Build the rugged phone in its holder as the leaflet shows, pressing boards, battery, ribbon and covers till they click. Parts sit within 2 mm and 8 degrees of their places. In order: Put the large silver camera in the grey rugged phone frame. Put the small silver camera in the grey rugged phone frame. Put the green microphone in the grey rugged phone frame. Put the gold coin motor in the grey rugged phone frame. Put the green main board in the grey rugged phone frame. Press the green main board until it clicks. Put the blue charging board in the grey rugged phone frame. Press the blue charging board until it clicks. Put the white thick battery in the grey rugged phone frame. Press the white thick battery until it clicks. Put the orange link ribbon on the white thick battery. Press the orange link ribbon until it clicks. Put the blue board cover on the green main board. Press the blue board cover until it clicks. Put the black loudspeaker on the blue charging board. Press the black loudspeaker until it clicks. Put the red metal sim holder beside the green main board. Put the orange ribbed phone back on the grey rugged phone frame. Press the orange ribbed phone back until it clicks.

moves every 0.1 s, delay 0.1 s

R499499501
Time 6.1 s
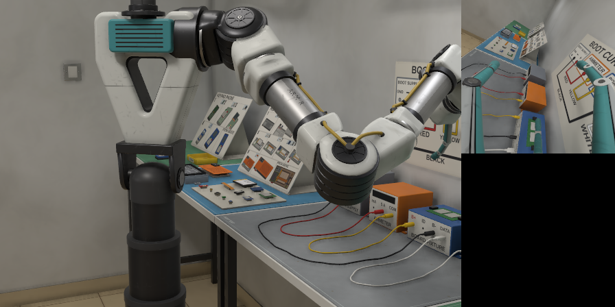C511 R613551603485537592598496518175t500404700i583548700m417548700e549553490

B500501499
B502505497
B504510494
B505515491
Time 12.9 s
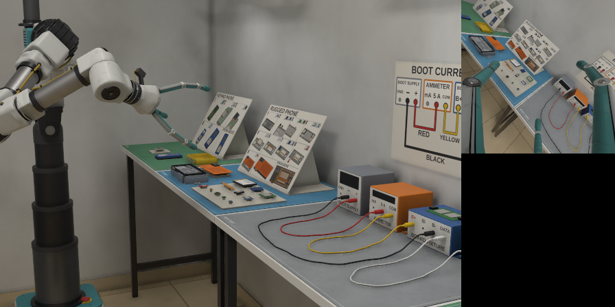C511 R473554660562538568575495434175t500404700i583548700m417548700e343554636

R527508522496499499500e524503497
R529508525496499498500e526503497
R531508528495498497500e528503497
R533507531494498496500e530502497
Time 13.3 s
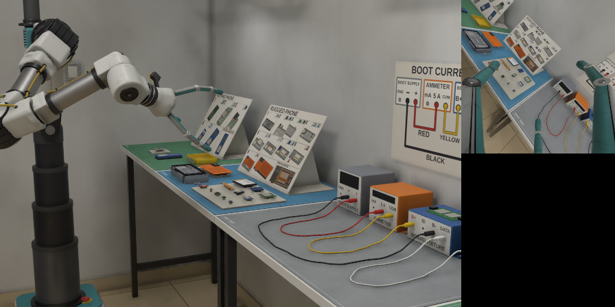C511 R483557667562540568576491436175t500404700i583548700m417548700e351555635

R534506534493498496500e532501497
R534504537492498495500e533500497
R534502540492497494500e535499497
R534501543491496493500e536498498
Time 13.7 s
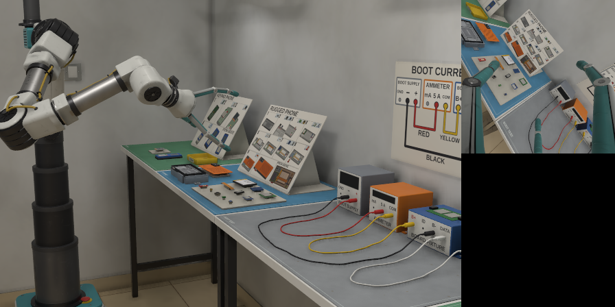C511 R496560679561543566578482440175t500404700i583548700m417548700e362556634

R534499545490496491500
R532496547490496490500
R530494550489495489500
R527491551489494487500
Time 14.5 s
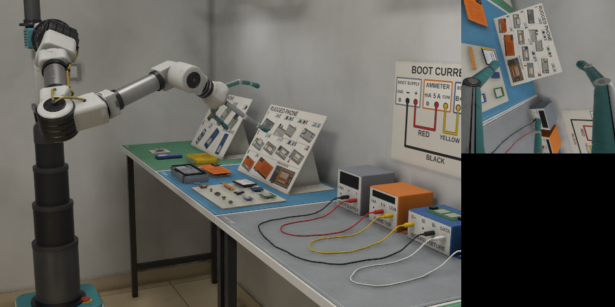C511 R518557713564544563575448460175t500404700i583548700m417548700e390549632

R506484555488489481500e532476499
R502484553488488480500e529474498
R498483551487487477500e527472498
R496481547486485474500e525471498
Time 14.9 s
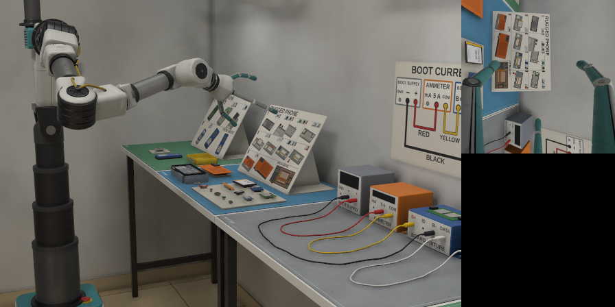C511 R522552733565539565565427479175t500404700i583548700m417548700e403541632

R496477544485483469500e523472499
R497473540484481462500e520475500
R496469537482479455500e519475501
R492468535480477449500e517479502
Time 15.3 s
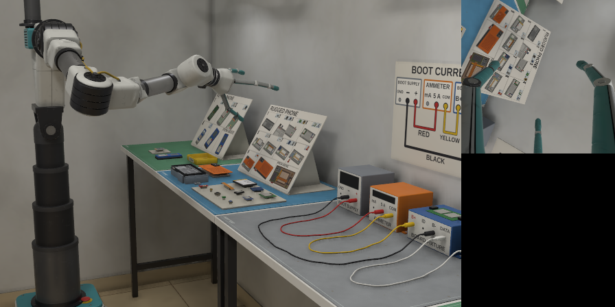C511 R522543749564528572534406506175t500404700i583548700m417548700e412533633

R486468535480475446500
R478471535480474446500
R470473536482474448500
R463474536484475451500
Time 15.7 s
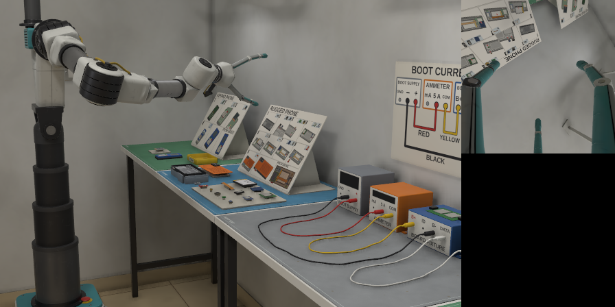C511 R517531763552509585466411531175t500404700i583548700m417548700e418527634

R457475536486475454500
R453476535488475457500
R450477533489475460500
R449481530489475462500
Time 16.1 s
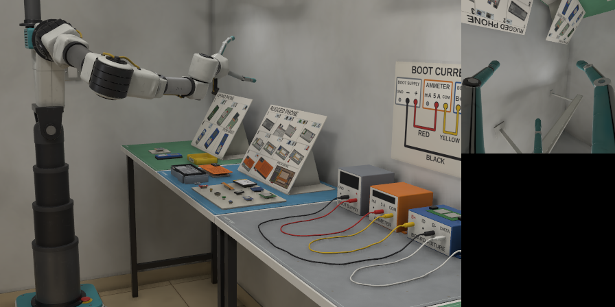C511 R502522776527503596415454525175t500404700i583548700m417548700e424523637

R449486526489476463500e516489510
R450493521489476464500e516486510
R452498516489476465500e515483509
R455504512488476466500e514484509
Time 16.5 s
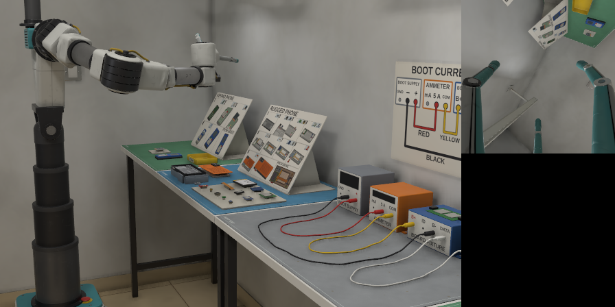C511 R482517786501510599400501500175t500404700i583548700m417548700e430520641

R458508508487477467500e513482508
R461512505486478469500e513482509
R465515501486480471500e511482508
R469517498486481472500e510482508
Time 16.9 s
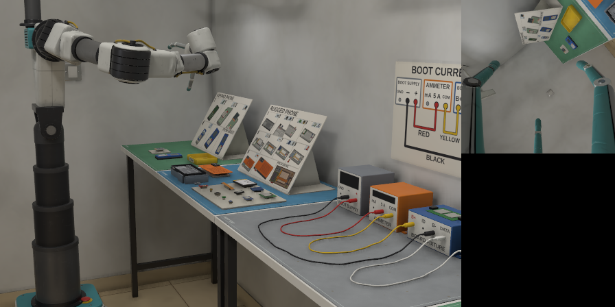C511 R465521789481530594413539470175t500404700i583548700m417548700e436513645

R474518495485482473500e508478505
R479518492485483474500e508476506
R484518490485484475500e507477506
R489517487485486476500e504479503
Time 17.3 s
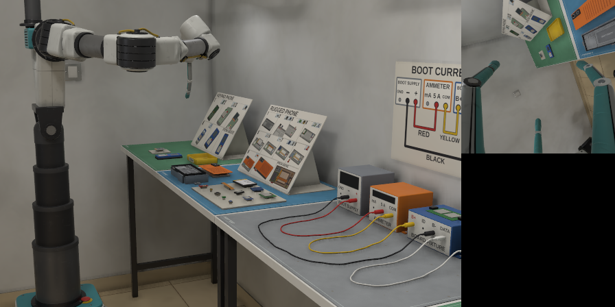C511 R456530787475553581440557444175t500404700i583548700m417548700e439506647

R494516485484487477500e503478503
R499515482484488477500e502479502
R504513481484489478500e501478501
R508511479485491479500e499480501
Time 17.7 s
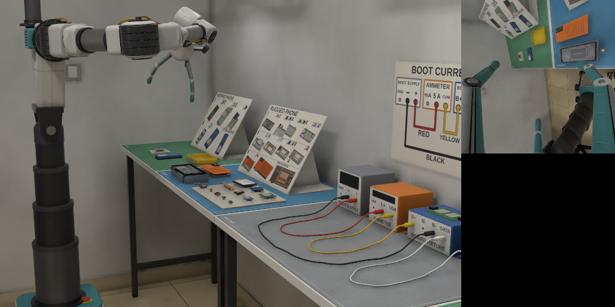C511 R454538780482574565468558425175t500404700i583548700m417548700e441498649

R511509478485492480500e498479500
R513506478485493480500e498482500
R515504478485494481500e497480499
R516501478486495483500e496482498
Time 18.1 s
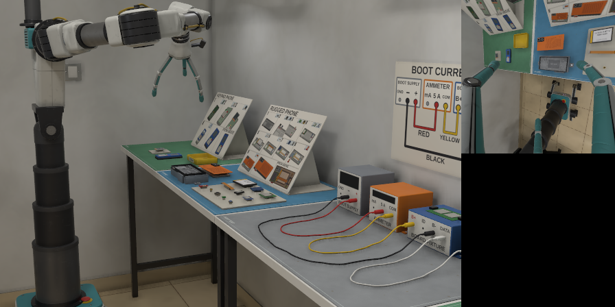C511 R459543771496587549491549413175t500404700i583548700m417548700e441490650

R517499478487495484500e495482498
R517497478487496484500e495485497
R517495480488497485500e495486497
R517494481489498486500e495487498
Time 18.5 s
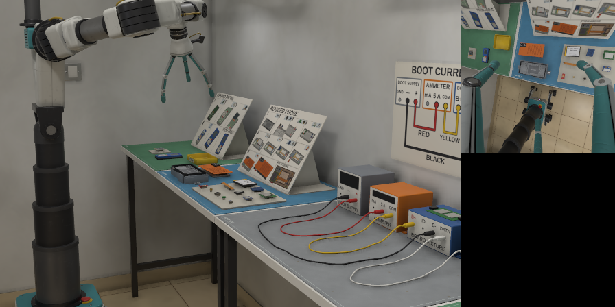C511 R467544761512593534505534406175t500404700i583548700m417548700e440483650

R516493482490498488500e495488499
R515492482490499489500e495490497
R513492484491499490500e495491497
R512492486492499491500e495492497
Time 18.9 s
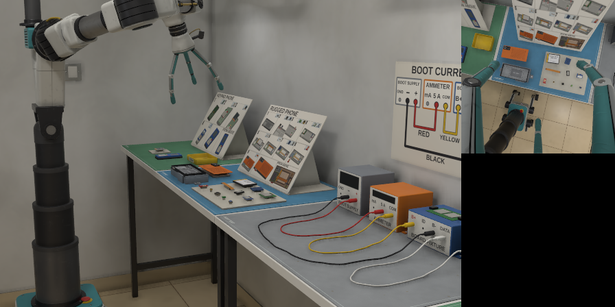C511 R474542754526594523512521403175t500404700i583548700m417548700e439478650

R510492488493500492500e495493497
R509492489494500493500e495495496
R507493490495500494500e495497496
R505493493496500495500e496498496
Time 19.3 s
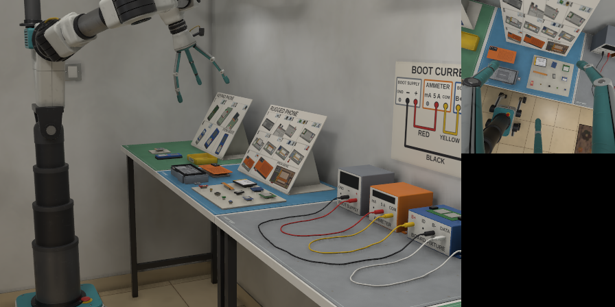C511 R479539748536592515514510402175t500404700i583548700m417548700e438475650

R503495495497500496500e496498496
R502496497e497501496
hold
hold
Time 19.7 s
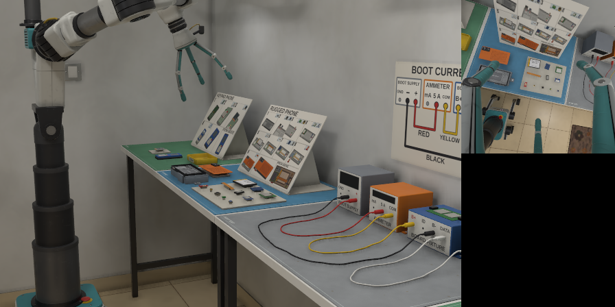C511 R481538745540591511515506401175t500404700i583548700m417548700e437473650

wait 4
R498498501
R497498501
hold
R497498501
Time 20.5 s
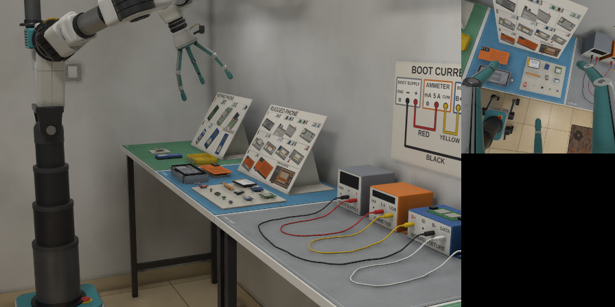C511 R482537745540591511515506401175t500404700i583548700m417548700e437473650

hold
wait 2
R498500501
R499504501e501515497
R499510501e503527497
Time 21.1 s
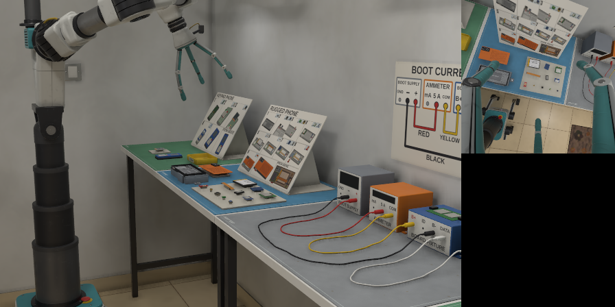C511 R481537745540591511515506401175t500404700i583548700m417548700e437473650

R499516500e504537497
R499521500e504541497
R498526500e504543498
R498526501e503539498
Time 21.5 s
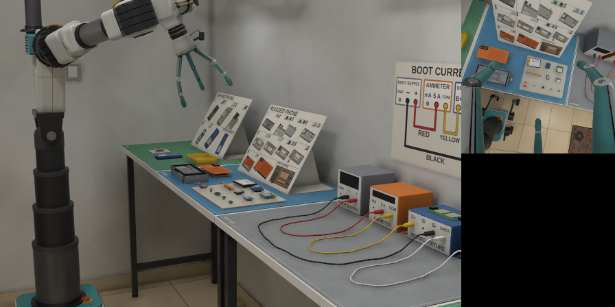C511 R481544745540591511515506401175t500404700i583548700m417548700e439484650

R498522501e501534497
R498522501e501533498
R498520501e501531498
R499520501e501530498
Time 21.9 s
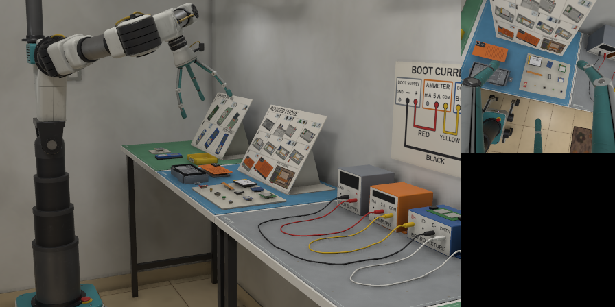C511 R481553745540591511515506401175t500404700i583548700m417548700e441496650

R499519501e501530498
R499519501e501529498
R498518500e500526498
R499518500e500526498
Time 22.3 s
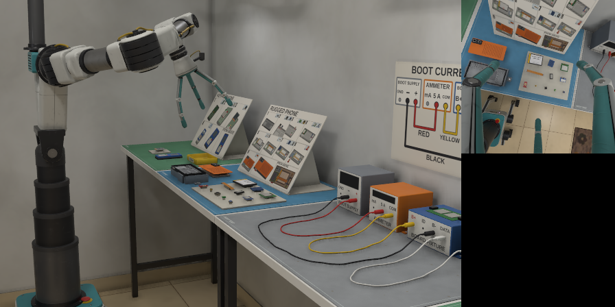C511 R482561745540591511515506401175t500404700i583548700m417548700e442507651

R498520501e501530498
R499523501499500500500e503533499
R499526501e503536499
R499526501e503537499
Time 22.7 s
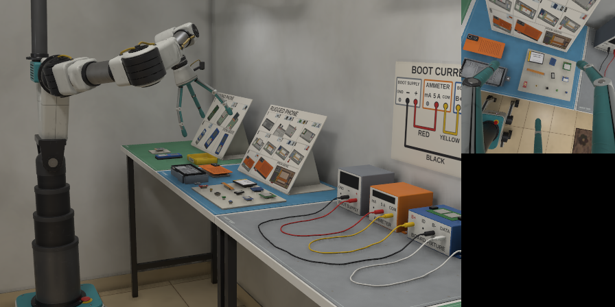C511 R482569745540591511515505401175t500404700i583548700m417548700e443517651

R498526501500500500500e503538498
R498525501e503538497
R499524501e503535497
R499524501e504536498
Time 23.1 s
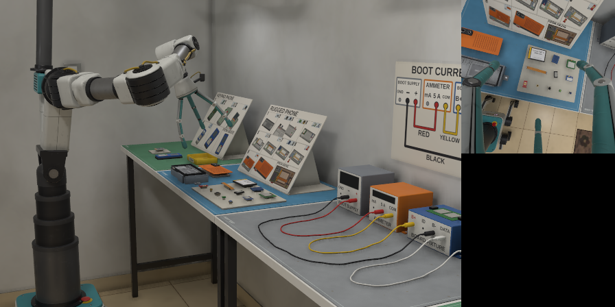C511 R482579745540591511515505401175t500404700i583548700m417548700e445530651

R498524500e504537499
R498524500e504537498
R498520500e505536499
R498514500e505533500
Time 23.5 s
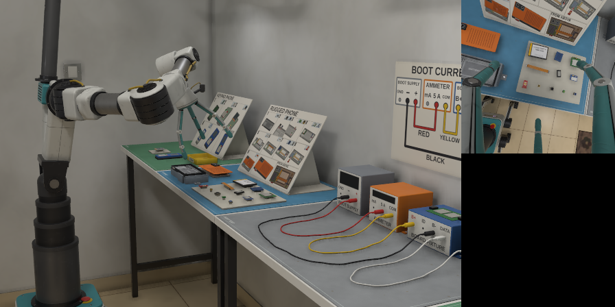C511 R482588745540591511515505401175t500404700i583548700m417548700e448542652

R498507501e504525500
R498501501500500499500e501514499
Re499507498
hold
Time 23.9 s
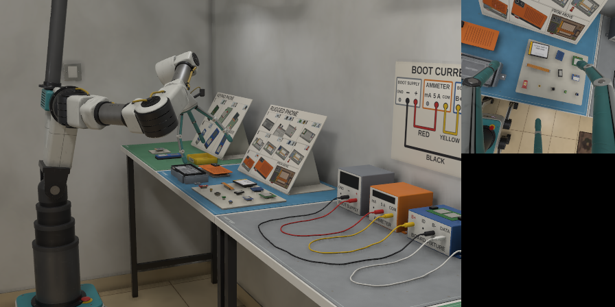C511 R481590745541591511515505401175t500404700i583548700m417548700e450551653

hold
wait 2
Rt500504500i496498500m504498500
R499499500500500501500t500510500i491495500m509495500
R500499498500500502500t500512500i490494500m510494500
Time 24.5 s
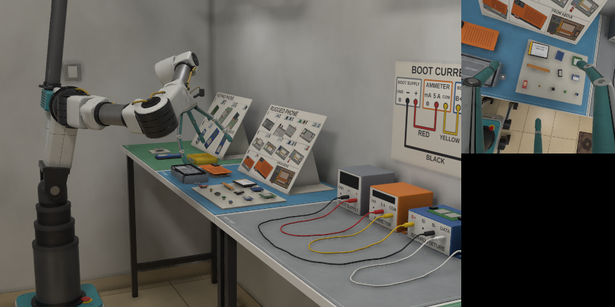C511 R481591745541591511515505401175t500405700i582547700m418547700e450552653

R501499497499500502500t500511500i490494500m509494500
R503499496499500503500t500511500i490494500m509494500
R503499495499499504500t500511500i490495500m510495500
R504499493498499505500t500511500i490495500m510495500
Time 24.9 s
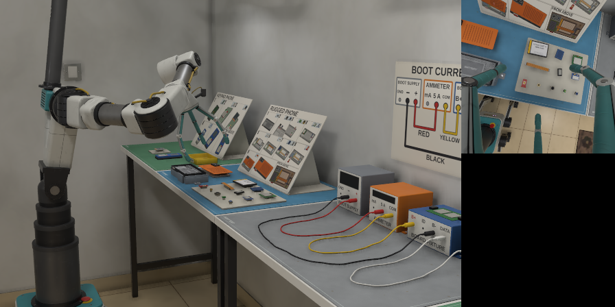C511 R482591744538592510515505401146t500420700i568539700m431539700e450552653

R504498492498499505500t500511500i490494500m510495500
R506498491498500506500t500511500i491494500m510494500
R507498490498500507500t500511500i491494500m510494500
R507499489498499507500t500511500i490494500m510494500
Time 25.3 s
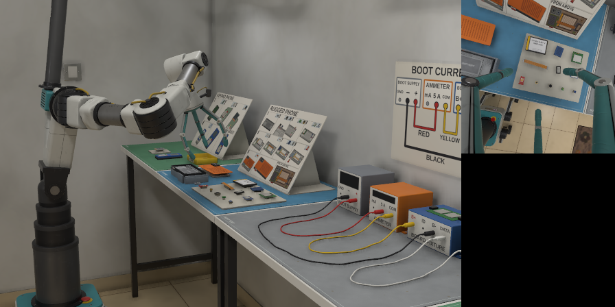C511 R484591741532594509516504401117t500435700i556532700m444533700e449552652

R507499489497499508500t500511500i490494500m510494500
R507501489497499508500t500512500i490494500m510494500
R508504489497499508500t500512499i490494498m510494499
R508512489498499507500t500512488i490494489m510494489
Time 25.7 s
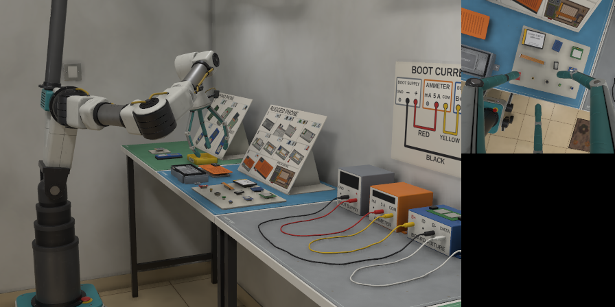C511 R486591736522597506516503401088t500450700i544525700m456525700e449553652

R507520489497499507500t500512477i489494479m510494479
R507530489497499507500t500512471i490494471m510494471
R507537490498499507500t500511480i491495479m509495479
R507544490498499507500t500511491i492495489m509495489
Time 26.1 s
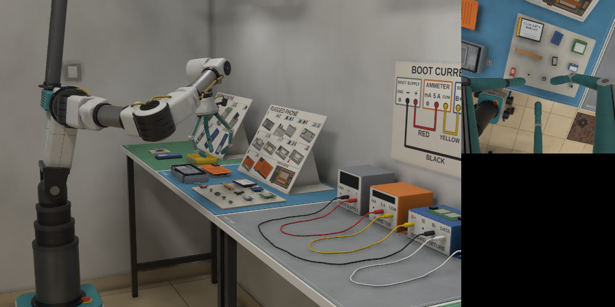C511 R489598732513599503517501402052t500467677i528516678m472516678e449555652

R506546490498500506500t500509498i492496498m508495497
R505546492498500505500t500506497i493496497m507496496
R504545493499500504500t500501500i499500500m501499500
R503539495499499503500t500503499i497498499m503498499
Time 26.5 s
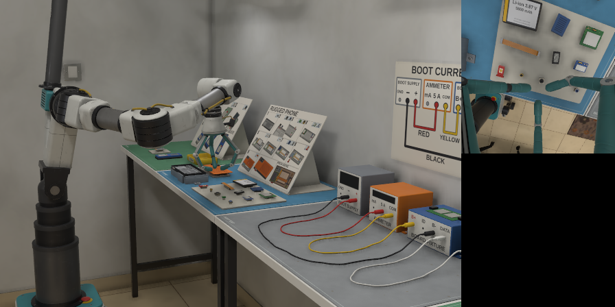C511 R491615728504600501518500402028t500480667i518510667m482510667e447559650

R502533496499499503500t500510495i489494494m511494495e497506497
R501523498t500501500i498499500m502499500
R500514499t500497503i503502503m497502503
R499506500
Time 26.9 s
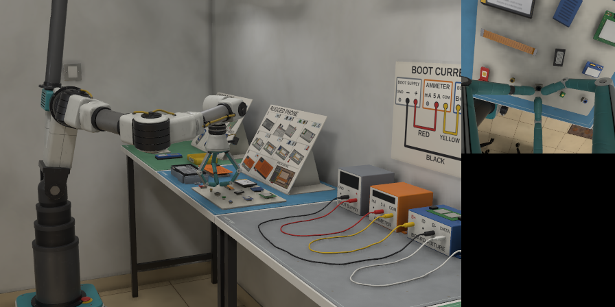C511 R492628726500600500519500402012t500487663i510506663m490506663e447562650

R499502500
hold
hold
hold
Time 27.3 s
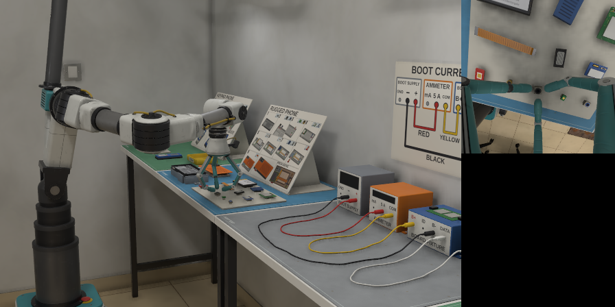C511 R492630726500600500519500402026t500481668i517510668m483510668e447562650

R498503500500505500500
R498506500500508500500
R498508500500507500500
R498505501500504500500
R498503501
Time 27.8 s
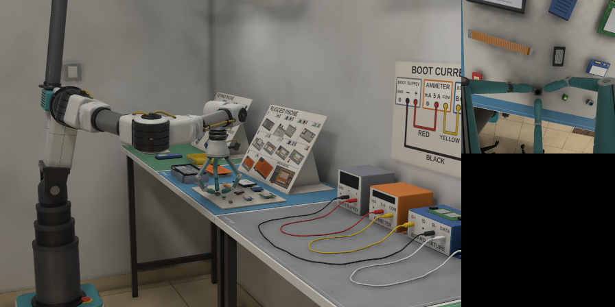C511 R492632726500600500512500401026t500481668i517510668m483510668e446563650

hold
hold
hold
Rt500503500i497498500m503498500
Rt500505500i495497500m505497500
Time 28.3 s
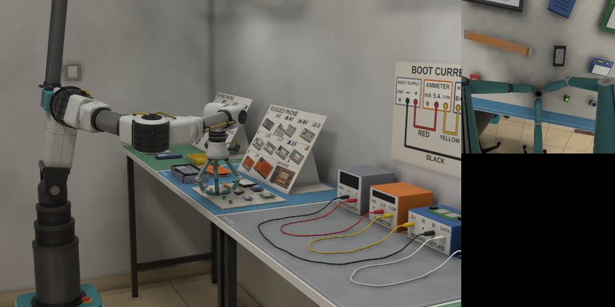C511 R492633726500600500511500401026t500481668i517510668m483510668e446563650

Rt500505500
Rt500505500i495497500m505497500
Rt500501499i499499499m501500499
Rt500503498i496498498m503498498
R499498500t500504497i495497496m505497496
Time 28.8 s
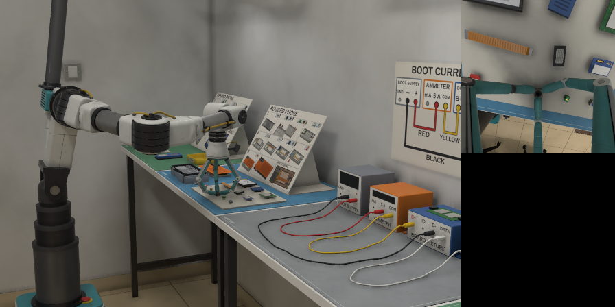C511 R492633726500600500511500401016t500486668i512507669m488507668e446563650

R499496500
R499492500i495496497m505498498
R499488500i495497497
R499485501t500502499i496498498m503499499
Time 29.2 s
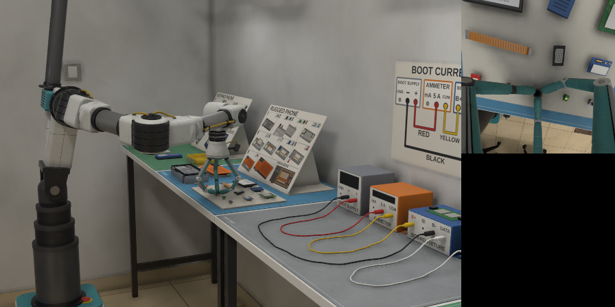C511 R492632726500600500511500401013t500487666i512507667m489506667e446563650

R499484501
R499486501
hold
hold
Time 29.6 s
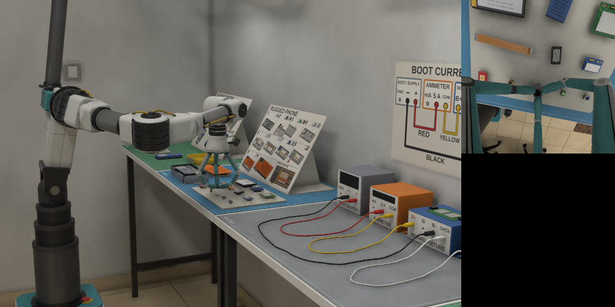C511 R492627726500600500511500401013t500487667i512507667m489506667e447562650

R499498501
hold
hold
R497492504
R495487510501501499500
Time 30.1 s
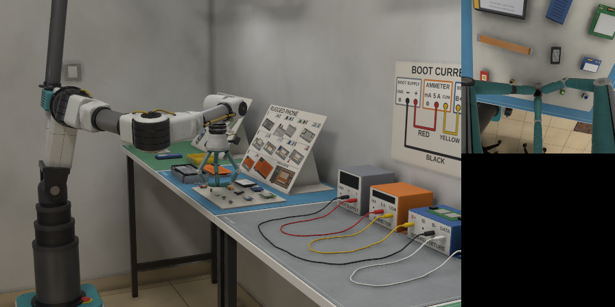C511 R492626726500600500511500401013t500487667i512507667m489506667e447562650

R492484521
R488486531501502498500
R484491544502503497500
R479495554503504496500e520504526
